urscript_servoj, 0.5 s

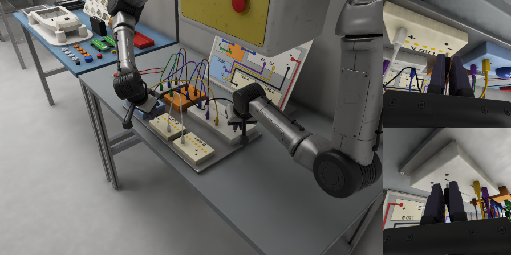R joints -9 19 -80 115 -15 -69 23, 85 65 95, 23 40 -89, -85 52 1, 11. L joints -17 58 -107 113 -57 -86 138, -101 313 90, 47 12 -87, -25 97 0, 11. Torso joints 606. Base. Camera -530 -473 714, 48 62 -62, 78 -62 -1
servoj([-0.1520, 0.3287, -1.3970, 2.0002, -0.2694, -1.2047, 0.4004]) # right
rq_move(226) # right
servoj([-0.3013, 1.0080, -1.8738, 1.9800, -0.9863, -1.4965, 2.4028]) # left
rq_move(226) # left
set_torso([0.606])
set_base([0.000, 0.000, 0.0000])

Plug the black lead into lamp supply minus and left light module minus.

servoj([-0.1488, 0.3186, -1.3930, 1.9615, -0.2679, -1.1760, 0.4056]) # right
rq_move(255) # right
servoj([-0.2917, 0.9974, -1.8621, 1.9579, -0.9712, -1.4740, 2.4034]) # left
rq_move(255) # left
set_base([0.000, 0.000, 0.0002])
